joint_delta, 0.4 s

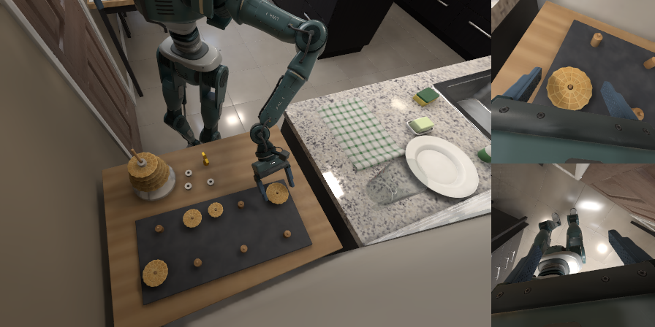R joints -15 134 55 138 -39 77 -110, 234 -169 364, 0 0 -100, 0 -100 0, 110. L joints 44 88 -85 97 17 -51 -68, 387 647 62, 42 64 -64, 84 -55 -1, 98. Torso joints 492. Base. Camera 709 637 758, -45 -17 -88, -47 88 7

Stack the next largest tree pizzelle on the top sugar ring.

R500500500500500500500500 L485476491471476511528478 B500500500
